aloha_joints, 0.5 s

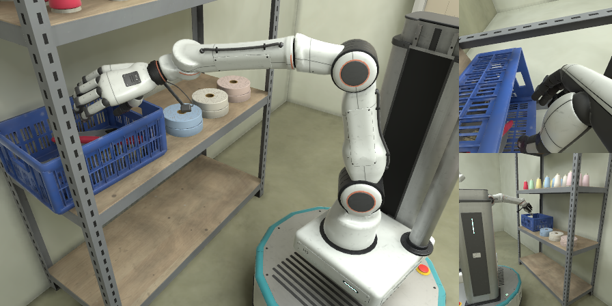R joints 55 8 92 -115 -29 75, 541 -557 807, 26 -69 -67, 96 10 26, 80, tips 21 16 176, 30 117 178, 6 117 178, -18 118 173, -39 121 155. Torso joints 60. Camera 852 365 1294, -54 -63 -56, -77 64 2
[0.962, 0.132, 1.609, -2.009, -0.513, 1.311, 0.59, 0.021, 0.016, 0.176, 0.030, 0.117, 0.178, 0.006, 0.117, 0.178, -0.018, 0.118, 0.173, -0.039, 0.121, 0.155, 0.060]

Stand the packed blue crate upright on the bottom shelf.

[0.807, -0.008, 1.812, -2.066, 0.012, 1.289, 0.58, 0.021, 0.016, 0.176, 0.030, 0.116, 0.178, 0.006, 0.117, 0.178, -0.018, 0.118, 0.173, -0.039, 0.121, 0.155, 0.060]
